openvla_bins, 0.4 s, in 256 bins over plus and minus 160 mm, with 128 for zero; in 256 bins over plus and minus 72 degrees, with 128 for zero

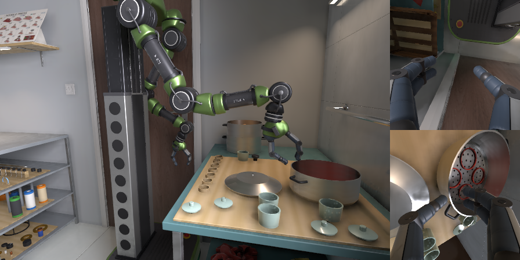R 340 100 771, 48 88 1, 83 -45 -33, 26, tips 0 -22 145, 12 21 146, -12 21 146. L -82 212 1389, 16 98 14, -96 12 26, 64, tips 0 41 145, 12 -40 146, -12 -40 146. Base. Camera 1163, -1 -98 -18

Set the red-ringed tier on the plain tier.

129 161 135 128 128 128 36 128 131 128 128 127 128 128 126 128 128 128 128 128 128 128 130 128 128 128 128 128 128 128 128 128 128 128 128
